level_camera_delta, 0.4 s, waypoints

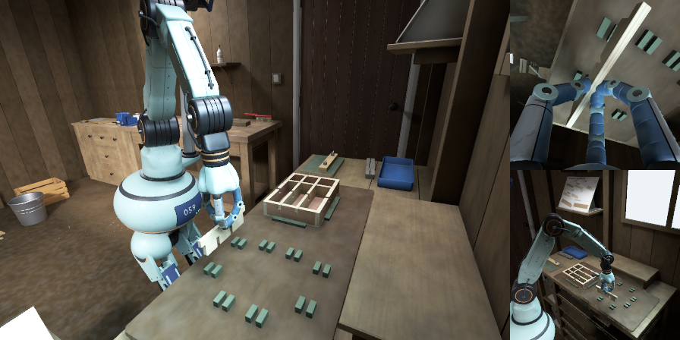R -91 330 523, 2 100 -2, 86 -2 -51, 3, tips 0 -13 146, 6 5 144, -4 5 145. Base. Camera 451, -2 36 93, 100 5 0

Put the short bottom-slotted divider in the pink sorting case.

R540463546477532471528t500528481i471482472m529479469 B500500500
